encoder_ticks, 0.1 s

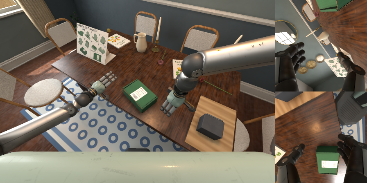R joints 111 39 -121 133 -70 -3 48, 398 -197 962, 6 -6 -100, -65 75 -9, 92, tips 0 -56 145, 23 54 146, 0 54 146, -23 54 147. L joints 16 57 -52 107 14 -5 14, 620 199 945, 86 -48 -18, 17 60 -79, 92, tips 0 55 145, 23 -54 147, 0 -54 147, -23 -53 147. Torso joints 778. Base. Head 0 55. Camera 126 1 1497, 57 0 -82, 0 -100 0
3312,2495,671,3558,1252,2012,2596,92,0,-56,145,23,54,146,0,54,146,-23,54,147,2225,2699,1460,3263,2207,1987,2204,92,0,55,145,23,-54,147,0,-54,147,-23,-53,147,778,0,0,2048,2049,2674

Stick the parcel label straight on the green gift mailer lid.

done
